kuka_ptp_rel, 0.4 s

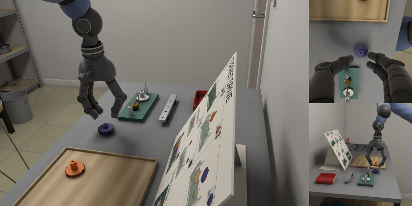R joints 125 31 -117 121 -69 21 18, 639 -117 893, 0 0 -100, -93 36 0, 37, tips 0 -31 177, 15 29 178, -15 29 178. Torso joints 504. Base. Camera 795 -805 1282, -1 88 -48, 100 -4 -8

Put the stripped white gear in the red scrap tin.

PTP_REL {A1 -0.09, A2 -7.66, A3 1.81, A4 -9.47, A5 -0.61, A6 4.37, A7 -1.16}
GRIP(22.6)
SET_thumb({thumb_x 0.0, thumb_y 2.7, thumb_z -0.5})
SET_index({index_x 0.0, index_y -2.5, index_z 0.0})
SET_middle({middle_x 0.0, middle_y -2.4, middle_z -0.4})
